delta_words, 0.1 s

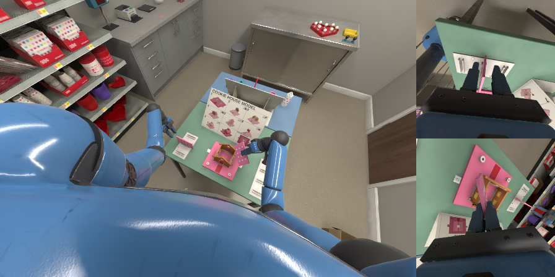R 206 733 313, -50 87 6, -85 -47 -24, 9. L -244 821 493, 30 94 -16, 47 0 88, 30. Base. Camera 913, 0 87 49, 100 0 0

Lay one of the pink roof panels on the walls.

R left 39 up 15 away 16 tipnear 2 cw 12 tipleft 8 close 9 L right 0 B500500500
